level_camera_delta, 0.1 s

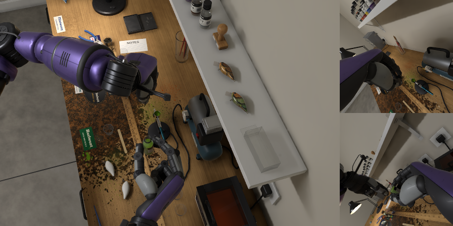R -52 1121 533, -36 0 93, 93 0 36, 26, tips 26 54 217, 42 107 220, 10 106 219, -18 75 98, -39 73 89. L -70 1136 750, 1 100 1, -18 1 -98, 12, tips 26 -62 217, 42 -101 219, 10 -100 219, -18 -75 98, -39 -73 89. Camera 1366, 1 86 51, 100 -1 0

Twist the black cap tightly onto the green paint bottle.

R500500500500500500485t504531490i498485495m499488495r500500500l501500500 L502489486499495501488t501484496i499508498m500508497r499500500l501501500
